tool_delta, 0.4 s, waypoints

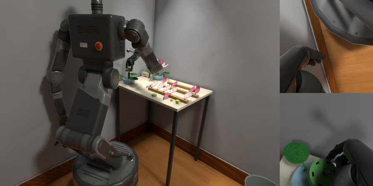R -89 362 1513, -14 99 -9, -55 0 83, 40, tips 15 8 124, 15 82 125, 7 45 62, -10 42 56, -22 42 51. L -565 841 1034, -34 73 -59, -24 -67 -70, 96, tips 15 12 123, 21 -106 124, 4 -106 125, -13 -107 122, -28 -104 102. Base. Camera 1256, 1 36 93, 100 -3 0

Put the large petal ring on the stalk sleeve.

R497500518500500500485t500503500i500497500m500499501r500500500l500500500 L500500500500500500500 B500500500
